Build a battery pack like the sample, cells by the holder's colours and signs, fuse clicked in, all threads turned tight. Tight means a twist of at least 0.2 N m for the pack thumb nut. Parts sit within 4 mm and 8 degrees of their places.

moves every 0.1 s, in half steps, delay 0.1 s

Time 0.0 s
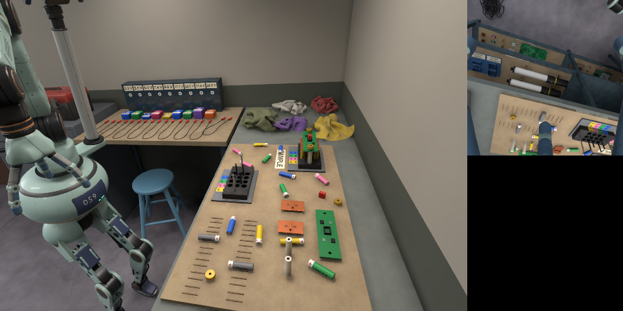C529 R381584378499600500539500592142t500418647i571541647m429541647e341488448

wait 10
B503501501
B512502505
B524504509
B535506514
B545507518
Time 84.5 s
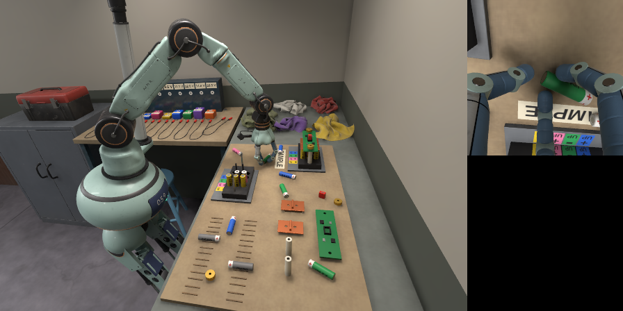C529 R520642486500600500555500583026t500479647i518511647m481511647e462515469

R500502500t500503499i497498499m503498499
Ri497498499m503498499
hold
R502488504i497499499
R504470509
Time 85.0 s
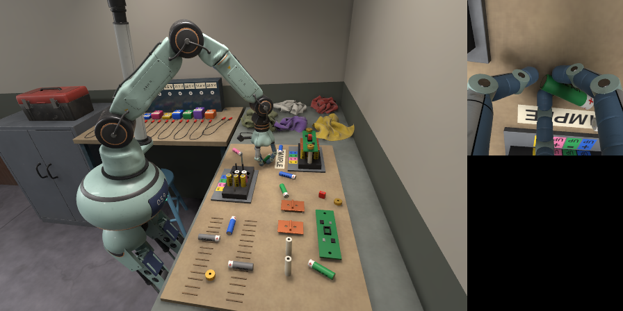C529 R520642485500600500555500583018t500484646i516508646m484508646e463516469

R510460515496498502500
R512464521493498504500
R518474527481500512500t500499500i499501500m501500500
R520480532469500522500t500499500m502501500
R524486535461500526500t500499501
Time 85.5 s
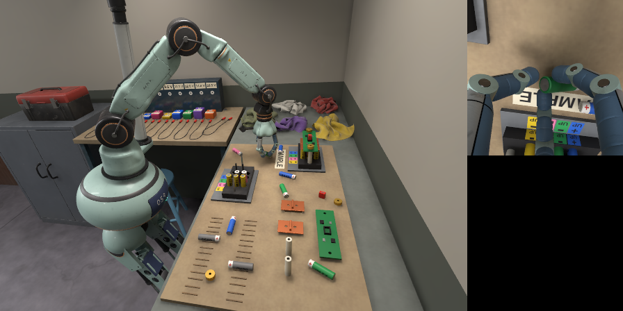C529 R522634490496600493555508583018t500484646i516508646m484508646e462515473

R524492535462500523500
R524496535473500518500
R523502538i498501500m503500500
R517504530
Rm503500500
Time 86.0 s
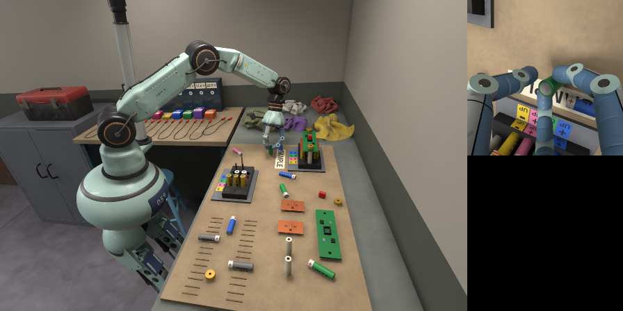C529 R529631499479592468550539577019t500483647i516509647m484509647e471534486

hold
Ri497500500
Rm503501499
Rt500493500i503503500m497504499
R502500499i504504499m495505499
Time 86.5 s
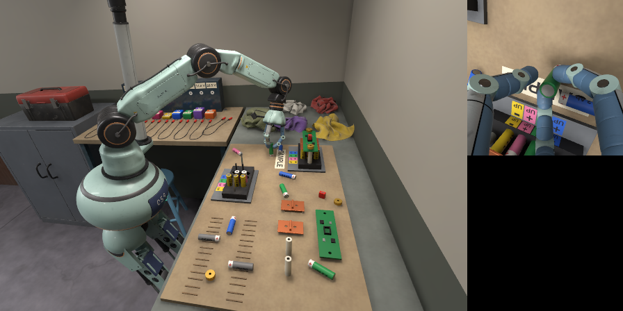C529 R529631500479592468550539577019t500483647i516509647m485508647e471536487

R502498499503500496500i505505499m495505499
R500494500520500486500i503502500m496502500
R498490501538500477500t500502499i498498499m501498499
R496488497544500471500t500506498i493494498m506495498
R497492499540502473500t500505500i496497500m504497500
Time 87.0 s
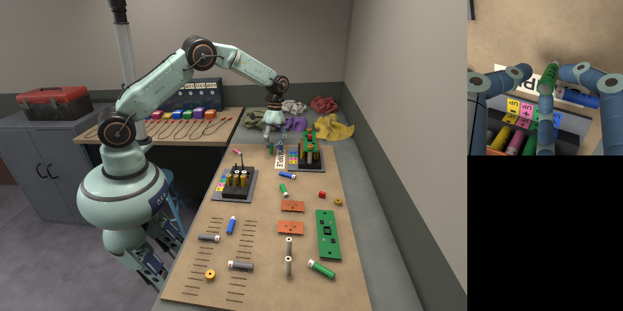C529 R530631501488597481553522582031t500476647i520513647m480513646e468526482

R500496500523502484500i497498501m504497501
Rt500503501i498499501
Rt500504500i496498500m503498500
R500500500t500501500i499499500m501500500
Rt500504498i494497497m506497497
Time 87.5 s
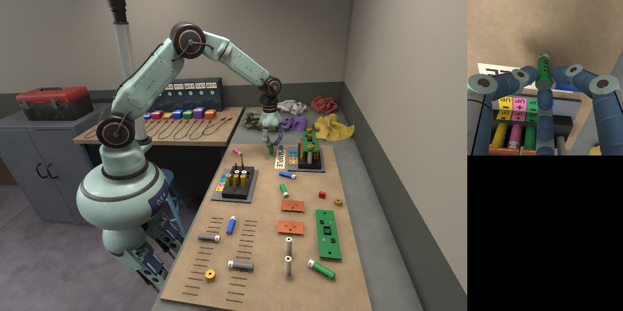C529 R530630501500600500555500583017t500483647i514508647m485508646e463517476

Rt500506497i492495496m509495496
Ri492495496
hold
Rt500506497m507495496
R500496500
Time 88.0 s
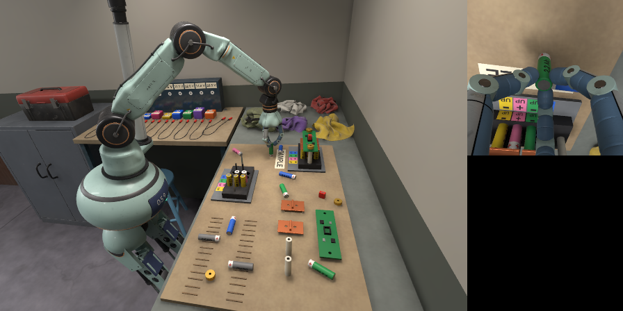C529 R530630501500600500555500583014t500484646i512507646m487508646e463517476

R499486498t500507497i492496496
R496468496m508495496
R487442487500506500500
R473422473500510500500
R456414452500512500500i491495495m509494495
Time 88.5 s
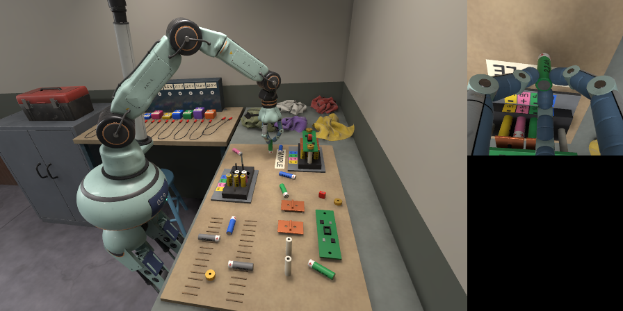C529 R529623500500600500557500582013t500484646i512507646m487508646e459513474

R441416435501514502500t500508497
R433428424501514502500t500509496i490494494m510493494
R426442418500514500500
R422458414498514501500
R417474409499514503500i490494495
